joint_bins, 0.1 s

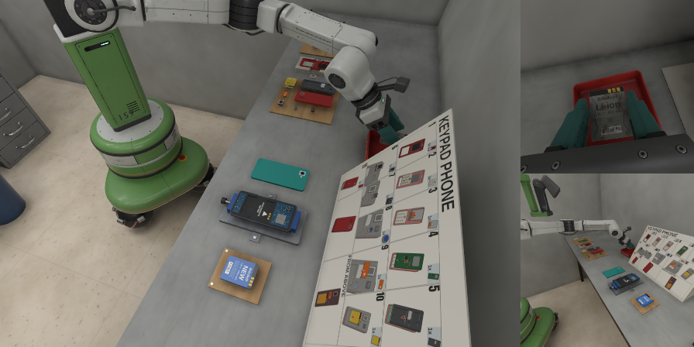R joints -73 80 87 59 -59 -45 150, 929 487 81, 60 41 -69, 57 -82 0, 51. Torso joints 342. Base. Camera 1178 -112 618, -52 35 -78, 59 81 -2

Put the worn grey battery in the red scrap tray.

128 128 128 128 128 128 128 111 128 128 128 128
